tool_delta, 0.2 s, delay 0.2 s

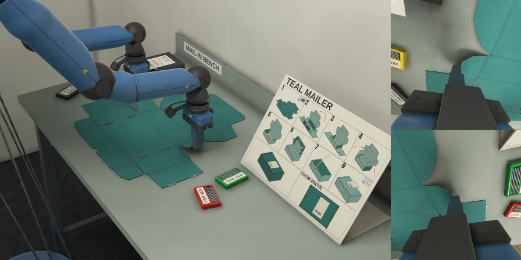R 18 1012 1494, 1 100 -1, 55 -1 -84, 0. L -193 1013 1814, -1 100 1, 55 1 -84, 0. Base. Camera 1055, 1 54 84, 100 -1 0

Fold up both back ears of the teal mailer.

R500459476502500500500 L500540476498500500500 B500500500
